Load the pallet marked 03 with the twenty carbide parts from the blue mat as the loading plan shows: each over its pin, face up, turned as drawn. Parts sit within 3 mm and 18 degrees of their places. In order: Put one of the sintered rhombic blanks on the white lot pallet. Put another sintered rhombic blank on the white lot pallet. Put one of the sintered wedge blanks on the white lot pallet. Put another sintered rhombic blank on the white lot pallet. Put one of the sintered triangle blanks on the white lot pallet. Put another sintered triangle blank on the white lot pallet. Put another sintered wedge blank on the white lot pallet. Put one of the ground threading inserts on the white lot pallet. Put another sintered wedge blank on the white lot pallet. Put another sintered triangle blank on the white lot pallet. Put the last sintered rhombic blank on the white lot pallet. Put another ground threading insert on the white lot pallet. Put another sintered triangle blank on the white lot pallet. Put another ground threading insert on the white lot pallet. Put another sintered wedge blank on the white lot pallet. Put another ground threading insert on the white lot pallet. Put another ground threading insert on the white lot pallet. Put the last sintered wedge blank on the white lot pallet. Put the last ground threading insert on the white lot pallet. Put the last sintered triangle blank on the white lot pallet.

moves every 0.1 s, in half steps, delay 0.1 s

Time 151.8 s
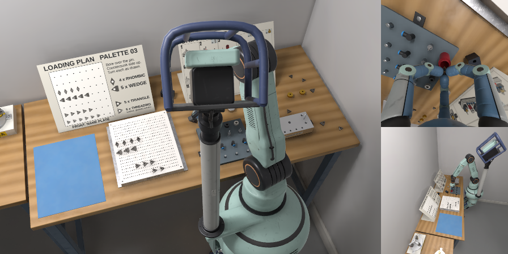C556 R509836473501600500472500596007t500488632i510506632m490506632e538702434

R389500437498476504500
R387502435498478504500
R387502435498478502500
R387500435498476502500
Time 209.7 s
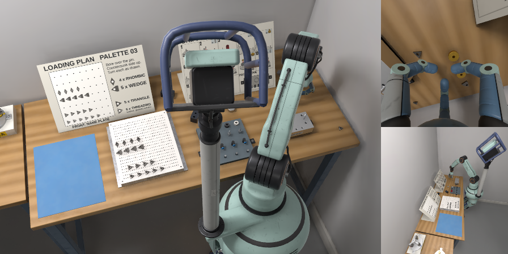C556 R618844522499600499567502574030t500477633i519511632m480512633e588728466

R592530550502522498500
R561538533502516498500
R531538519502508498500
R512526509
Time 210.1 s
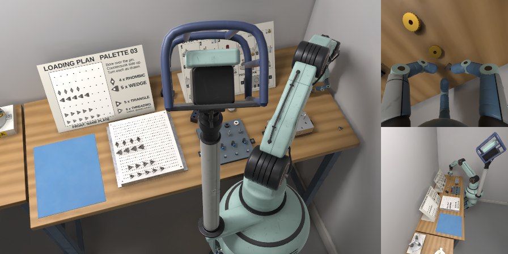C556 R635850531499600499577502564030t500477633i519511632m480512633e596740471

R504516502
R500510500
R500506500
hold
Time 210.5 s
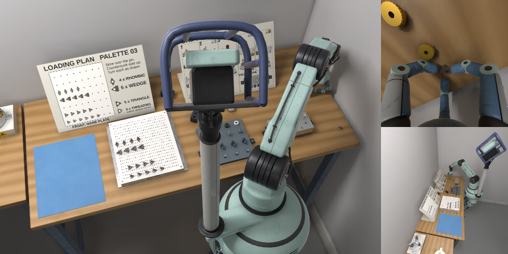C556 R636854532499600500577501563030t500477633i519511632m480512633e597743473

hold
R500504502t500505500i497499501m503498500
R500508502t500506500i496498501m505497500
R502512500
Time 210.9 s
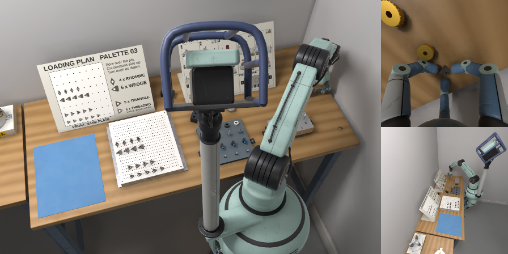C556 R636855533500600500577501563024t500481633i518510633m482510633e597744473

R502512500t500504500i495497500m505497500
R500508500t500504500i495497500m505497500
hold
Rt500504500i496497500m504498500
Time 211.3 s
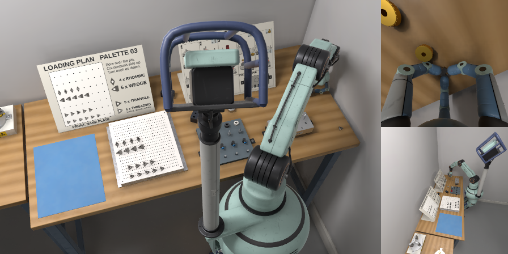C556 R636856533500600500577500563014t500485633i513507633m487507633e598744473

Rt500500499i498499499m502499499
Rt500501498i496498497m504498497
Rt500502498
hold
Rt500502499
hold
R500502500
R500500500
R500498500
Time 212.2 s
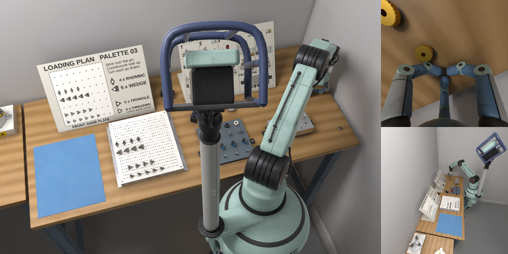C556 R636856533500600500577500563011t500486632i512507632m488507632e598744473

R500496500
R500490500i496498498
R496480498i496497497m504497497
R482468493500494500500t500503498i495497497m505497497
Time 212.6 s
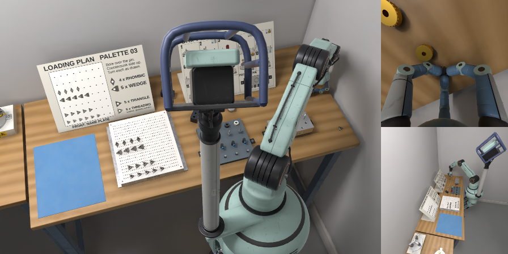C556 R636854533500600500577501563011t500486632i511507632m489507632e597743472

R465460486500484500500
R431462473498470500500
R402468461498458500500
R388476455500452500500
